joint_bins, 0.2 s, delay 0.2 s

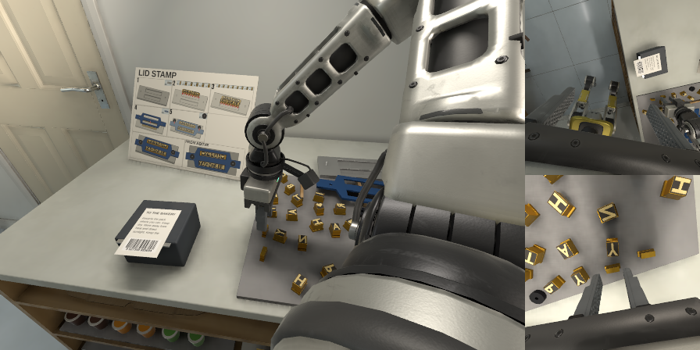R joints -11 132 -17 130 -69 43 9, 293 -364 915, 0 1 -100, -33 94 0, 33. L joints 150 -12 -130 44 -16 106 -135, 401 -42 1276, 0 0 -100, 0 -100 0, 110. Torso joints 388. Base. Head -55 35. Camera 91 -72 1278, 47 -67 -58, -82 -58 0

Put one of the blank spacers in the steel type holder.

120 126 129 128 120 123 134 76 128 128 128 128 128 128 128 255 128 128 128 128 128 128
